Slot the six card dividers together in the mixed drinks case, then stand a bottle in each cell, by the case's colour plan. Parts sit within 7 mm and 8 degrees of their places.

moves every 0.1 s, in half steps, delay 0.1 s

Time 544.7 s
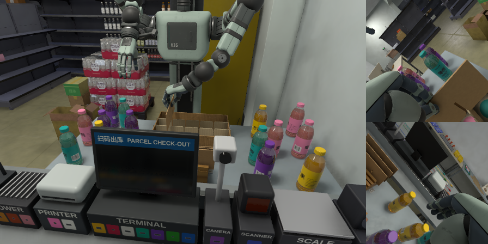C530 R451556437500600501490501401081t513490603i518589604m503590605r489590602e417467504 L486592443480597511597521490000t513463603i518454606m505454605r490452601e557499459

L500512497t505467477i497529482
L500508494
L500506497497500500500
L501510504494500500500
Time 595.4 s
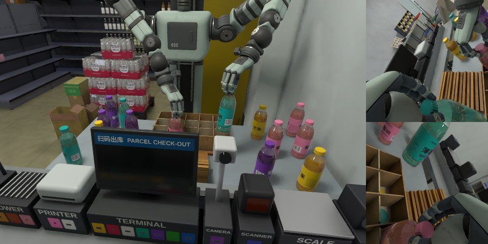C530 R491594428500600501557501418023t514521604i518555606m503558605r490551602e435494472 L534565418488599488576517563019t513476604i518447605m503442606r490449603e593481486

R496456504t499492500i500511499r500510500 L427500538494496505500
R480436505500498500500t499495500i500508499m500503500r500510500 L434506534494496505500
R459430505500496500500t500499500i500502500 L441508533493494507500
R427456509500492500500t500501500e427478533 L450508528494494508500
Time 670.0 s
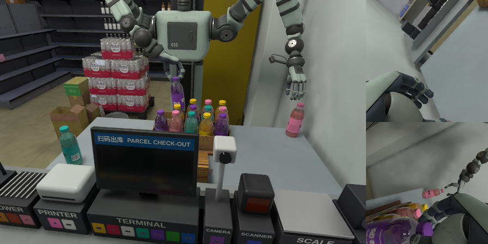C530 R489570462519595474596488526018t513525604i518554605m503557606r490550602e417475492 L613583450500600501492500600035t513485604i518437605m503436605r489436603e586475488

L547498501499466499500
L535498501500474500500
L523498501500484500500
hold
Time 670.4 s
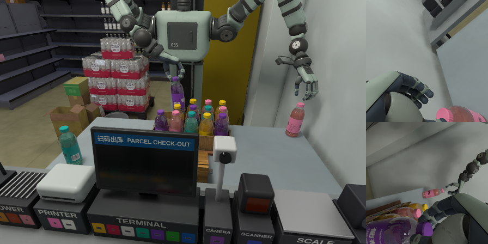C530 R489570462519595474596488526018t513525604i518554605m503557606r490550602e417475492 L622583449500600500471500596035t513485604i518437605m503436605r489436603e587475487

hold
hold
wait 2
R497494503 L497498503
L496496504
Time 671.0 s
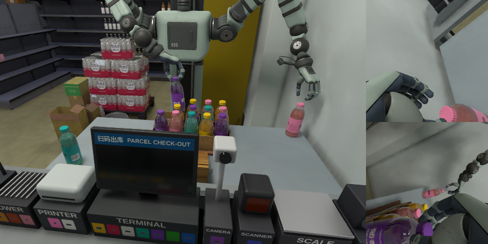C530 R489570462519595474596488526018t513525604i518554605m503557606r490550602e417475492 L623583449500600500468500595035t513485604i518437605m503436605r489436603e587476487

R496496504
hold
L499498501
R499498501 L499502501
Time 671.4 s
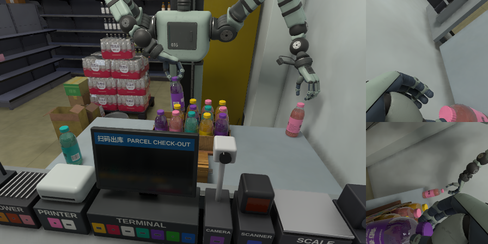C530 R489570463519595474596488526018t513525604i518554605m503557606r490550602e417475492 L623582449500600500469500595035t513485604i518437605m503436605r489436603e586475487

R501508499 L500514503
R502518496m500491496 L500526503500498500500
R503520495 L500540503
R502514496 L500546503t500499500i500501500m500502500r500503499
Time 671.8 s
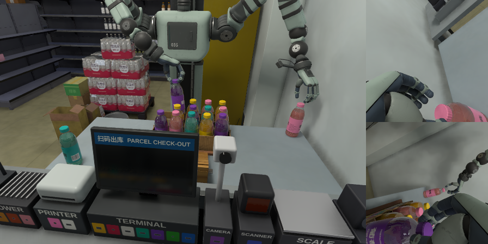C530 R489574461519595474596488526018t513525604i518554605m503557606r490550602e418478489 L623588449500600500468500595035t513485604i518437605m503436605r489436603e589479485

R498506504 L498538504t500496500i500504500m500505500r500506499
R494502511 L498524504m500505500
R491500514 L497510503t500496500i500504500m500505500r500505500
R489502512 Lt500497500i500504500m500505500r500504500
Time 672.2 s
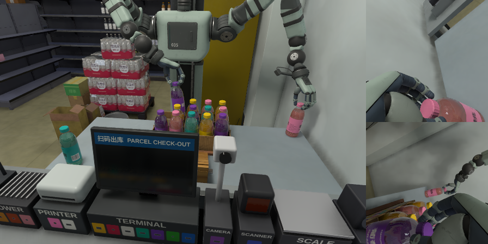C530 R489575462519594474596488526018t513525604i518554605m503557606r490550602e418479488 L623594450500600500468500595027t513481604i518441605m503441605r489442602e593484483

R494508505 Lt500497500i500504500m500505500r500504500
R500512500 Lt500497500i500504500m500501499r500504500
R501508499 Lt500496500i500504500m500500499r500504500
Li500504500r500504500
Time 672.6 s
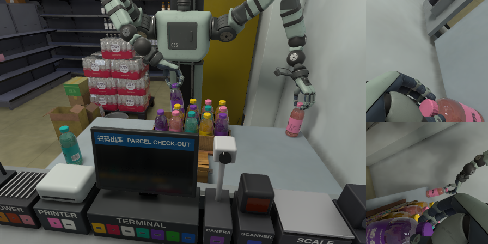C530 R489578462519595474596488526018t513525604i518554605m503557606r490550602e418480487 L623594449500600500468500595022t513478604i518445605m503443605r489446602e593484483

Lt500501500r500504500
Lt500495499i500503499m501503499r500502500
R500496503500500500500 L500496503t501488497i500506498m501505499
R503500500505500503500 L500486503500502500500t501485496i500507498
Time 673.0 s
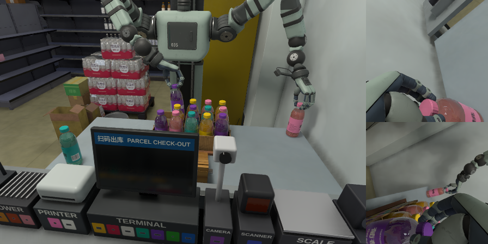C530 R489578462519595474596488526018t513525604i518554605m503557606r490550602e418480487 L623594449500600500468500595020t513477604i518446605m503443605r489450602e593484483

R506504498511500509500 L497474503499504499500
R512510495518500514500 L494448500499508499500t501486496i499509497m500507498r500501500
R515514492524500518500 L494426500500514497500t501485495i499510496m500508497
R515518492529500520500 L489408499500522494500
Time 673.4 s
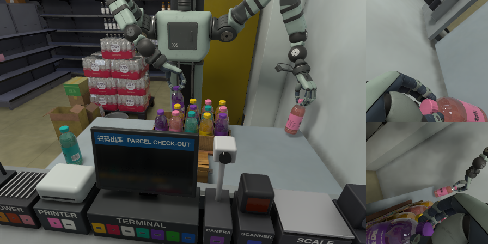C530 R491581461512598484597493525018t513525604i518554605m503557606r490550602e423480485 L623588449501600500472500596018t513476604i518447605m503443606r489450602e590480485

R515520492527500519500 L482404498499528493500t502484495i499510497r500501500
R510532496516500512500 L472408493498534494500
R504542499507500505500 L465418491500536494500
R500540500 L455424486500536494500
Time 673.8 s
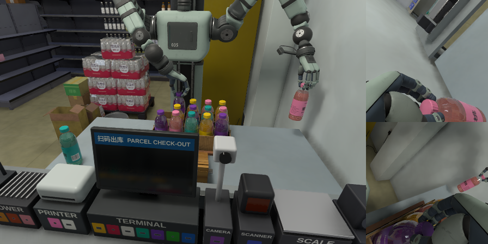C530 R493587460500600500597500525018t512524604i518554605m503557605r490550602e433484479 L618570448505600499493501600018t513476604i517447605m503443606r489451602e581469491

R499532501500500500500t500512497i500494499m501493498 L447432483499536493500
R497518503t500504499i500498499m500498499 L436440479499538493500
Rt501500500i500501500m500501500 L429448478499538493500e443488490
R497500503t500500499r500501500 L419454476500538494500e432494475
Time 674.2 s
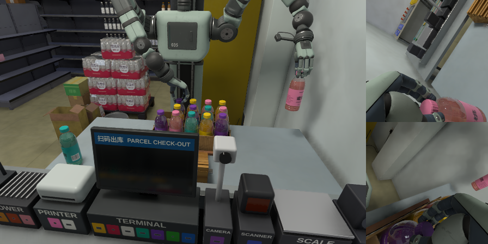C530 R493593460500600500597500525020t513523605i518554605m502557605r490550602e435489475 L605556443510599496524501597018t513476604i517447605m503443606r489451602e568462494

Rt500500499i500501500m500501500r500502500 L411462472500538494500e433496482
Rt499500500i500501500m500501500 L401470470499536493500e438494494
R500494503t499498500i500504500m500503500r500504500 L395476473499536493500e438496499
R500478503t499493500i500507500m500506500r500509500 L392480475499536493500
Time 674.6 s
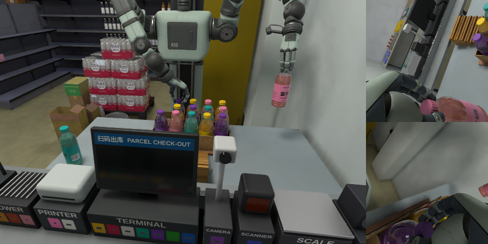C530 R493593460500600500597500525024t513521605i518556605m502559605r490552602e435489475 L585550436514599493549499587018t514476604i517447605m503443605r489451602e554461492

R496458501500502500500t500491500i500507500r500511500 L388484477499538493500
R482440492500506500500m501503500r500509500 L388486479498538494500t500484495
R464436481500512500500t500498500 L388486485499536496500
R440458465500522500500t500501500 L389486492500536494500
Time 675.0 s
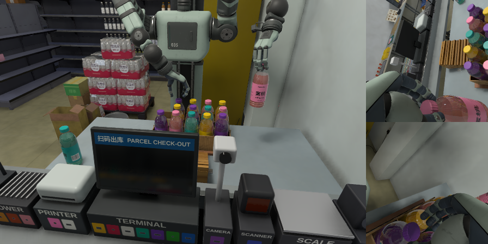C530 R490582457500600500598500520038t512513605i518563605m503564605r490563602e430482481 L562548431516598489571496570018t513476604i517447605m503443605r489451602e540461493

R419486451500532500500 L388486495499538493500
R408500442500536500500 L388488501499538493500
R407502444500536500500 L392488505499536493500e462500520
R407502444500536500500 L393488512499536493500e484490530
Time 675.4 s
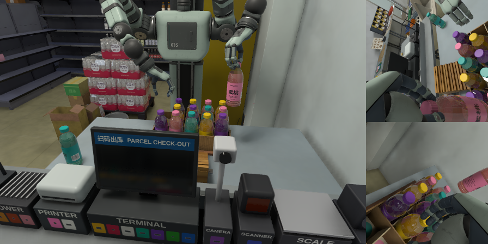C530 R472581446500600501600500495036t513515605i518563605m503564605r490564602e418482485 L538547430517597485587492548018t513476604i517447605m503443605r489451602e529462496

R411502445500536500500 L394488517498538494500e500486533
R413502444499536501500 L394488522500538494500e507488529
R411500442499536501500 L395488527500538494500e513488523
R408500442500536500500 L396488531499538493500e514490519
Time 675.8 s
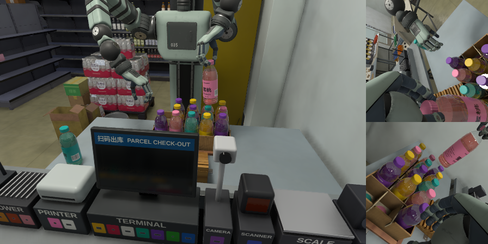C530 R455582435500600500596500473036t513515605i518563605m503564605r490564602e411485487 L518545433517597480596488526018t513476604i517447605m503443605r489451602e529460502

R410500444500536500500 L397488535499536493500e515492511
R413502444499536501500 L397488538499536493500e514496504
R413502444499536501500 L397488541499538496500e512498492
R413500444499536501500 L401492542499538496500e509504484
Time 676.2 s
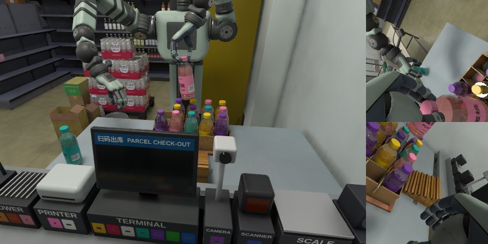C530 R436582422500600501586500448036t513515605i518563605m503564605r490564602e404490488 L495544440516596475599483499018t513476604i517447605m503443605r489451602e532458505

R413500444500536500500 L407500543500536494500e504508475
R411500442500536500500 L418516541500532494500e495514464
R414500443499534501500 L434532532499528496500t499484495e490520458
R415500444499534501500 L458558522499526496500e490528444
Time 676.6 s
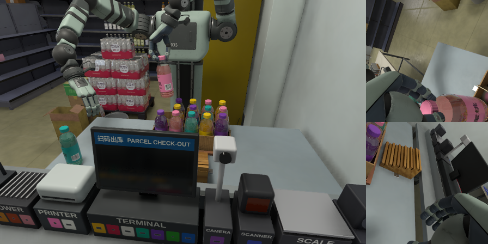C530 R414583408500600501567500426036t513515605i518563605m503564605r490564602e400498486 L475547449513595472594479472018t513476604i517447605m503443605r489451602e532460499

R419500449499534501500 L478576514497520497500e489534440
R436498458499528501500 L492580509499514499500e489536440
R455498470500520500500 L500576506499512499500e486536448
R477496486 L504554504499508499500
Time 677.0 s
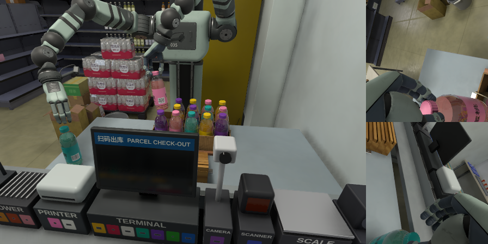C530 R400583399500600501552501414036t513515605i518563605m503564605r490564602e399504484 L471562450511595470590477462018t513476604i517447605m503443605r489451602e530465490

R494498500499504501500 L504532504499504499500
L501510504500502500500
L503500503
R503496503
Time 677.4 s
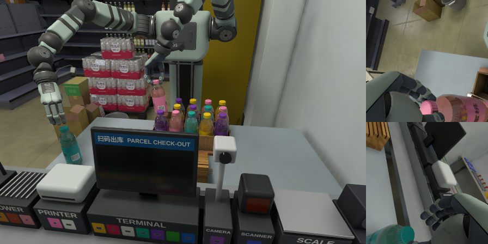C530 R398583398500600500549500413036t513515605i518563605m503564605r490564602e399506483 L471569450511595470588477459018t513476604i517447605m503443605r489451602e528469485

hold
hold
hold
R505496503 L503494503
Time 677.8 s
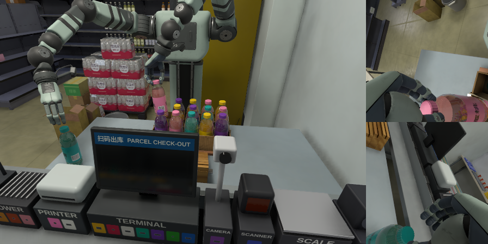C530 R398583398500600500549500413036t513515605i518563605m503564605r490564602e399506483 L471569450511595470588477459018t513476604i517447605m503443605r489451602e528470485

R507496502 L505494503
hold
hold
hold
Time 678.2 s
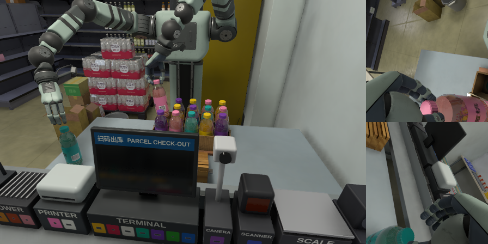C530 R399583398500600500549500413036t513515605i518563605m503564605r490564602e400506483 L472569450511595470588477459018t513476604i517447605m503443605r489451602e528469485

R501512504 L504510499
R502526506 L506522495
R501540504501500499500 L508524491
R501544504t500502500i500499500m500498500r500499500 L506516492
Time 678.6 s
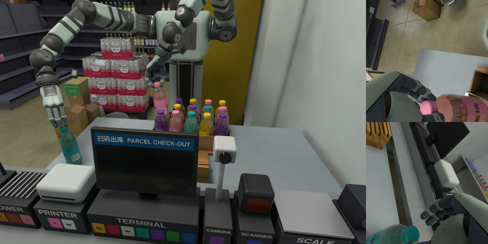C530 R399587398500600500549500413036t513515605i518563605m503564605r490564602e399508483 L472573449511595470588477459018t513476604i517447605m503443605r489451602e528471483

R501538504t500505500i500495500m500495500r500495500 L500510500
R503524503t500505500m500495500 L492502509
Rt500505500i500495500m500495500r500496500 L488498513
R504500504t500504500i500495500m500495500r500496500 L489500512e498510491
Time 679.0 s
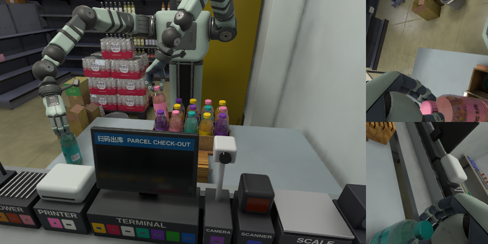C530 R399595399500600501549501413027t513519605i518558605m503559605r490559602e399513481 L471576449511595470588477459018t513476604i517447605m503443605r489451602e526473482

Rt500504500i500495500m500495500r500496500 L497508505e505514482
Rt500504500i500495500m500500499r500496500 L506512500e508516479
R501498501t500500499i500495500r500496500 L507506499
Rt500503499i500499499m500497499r500494500
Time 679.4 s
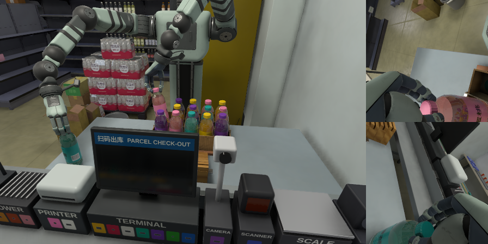C530 R399595398500600501549501413022t513522605i518554606m503558605r490554602e399513481 L471578449511595470588477459018t512476604i517447605m503443606r489451602e527475479

Rt501509498i499496498m500494499
Rt501510498i499496498
Rt501511498i499494499
Rt501511497 L501496501
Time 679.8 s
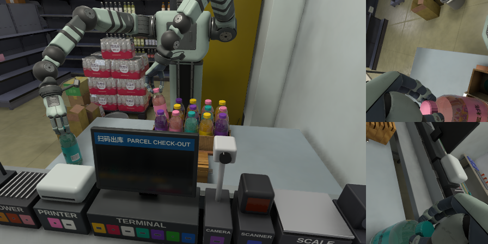C530 R399595398500600501549501413020t513523604i517554605m503557605r490550602e399514481 L471578449511595470588477459018t512476604i517447605m503443606r489451602e527475479

R503492503i500493498m500495498 L503498500501500501500
R501484504499498501500t500510497 L509502498508500503500
R504468504499494501500m501494498 L516506491518500508500
R510448505497492500500t500512496 L525512486526500511500
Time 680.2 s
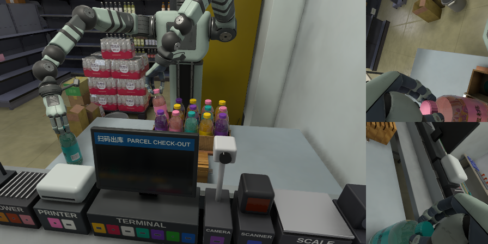C530 R398593399500600501550501414019t513523604i518553605m503557605r490549602e399512481 L472580448509597476589481458018t512476604i517447605m503443606r489451602e530477475

R515432511494486500500t500514496i499492498m501494498 L529516485530500513500
R519422518493482501500t500516495m500493497 L529518485533500513500
R525422526493478501500i499491497 L520526490525500510500
R535426533493474501500t501516495m500492498r500499500 L513538496512500505500
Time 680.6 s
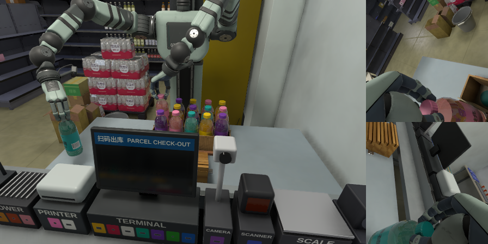C530 R402579401500600497561497421019t513524604i517553605m503557605r490549602e398502486 L477585445500600497590499456018t512476604i517447605m503443606r489451602e539488464

R544432541493472501500 L507542502504500502500
R551438548493472501500e492454536 L504534502
R558444553492474500500e494456538 L503524503t501492498i500505499m500504499
R563450556492476500500e499456535 L503510503t501500500i500501500m500501500
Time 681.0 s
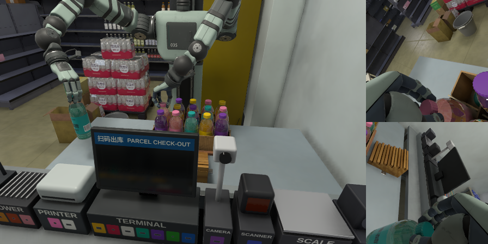C530 R412567410501600491575493434019t513524604i517553605m503556606r490549602e397490495 L478593445500600500590500456018t512476604i517447605m503443606r489451602e539494461

R567456561494476500500e504458534 L503502503t500501500i500499500m500499500r500499500
R570462561494478500500
R567468561494478500500 Lt499500500i500499500m500498500r500498500
R570470561494478500500 Li500498500m500498500r500498500
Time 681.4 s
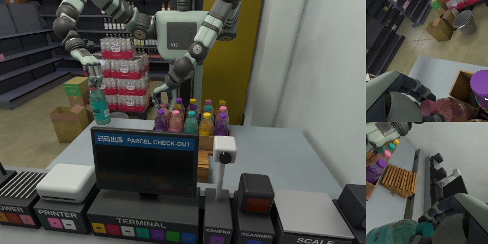C530 R426560423503599487585490448019t513524604i517553605m503556606r490549602e397481503 L478594445500600499590500456022t512479604i518446605m503442606r489450602e538495461

R570472564494478500500 L501488501t500504500i500494500m500495500r500494500
R571472565493476501500 L501468501t500508500i500491500m500493500r500490500
R571472565493476501500 L510444502t500503500i500497500m500499500r500494500
R573472564493476501500 L523422498500498500500t500503500i500496500m500498500r500492500
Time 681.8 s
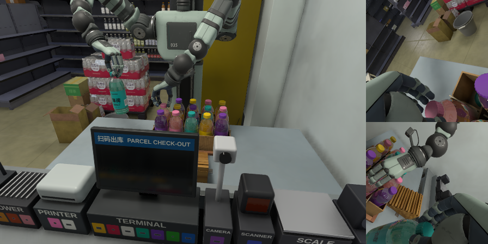C530 R439556434505598483592489462019t513524604i517553605m503556606r490549602e399476509 L478590445500600499590500456033t512483605i518439605m503437606r489443602e539493462

R573472564494476500500t499516495m501492496 L548426494501494501500t501504500i500495500m500496500r500491500
R573472564494476500500 L579452486501492501500t501508500i500491500m500491500r500489500
R570474561493476501500 L599478482500490500500t500510500i500489500m500489500r500488500
R570476561492476500500 L606484481500488500500t500510500i500490500m500491500r500490500
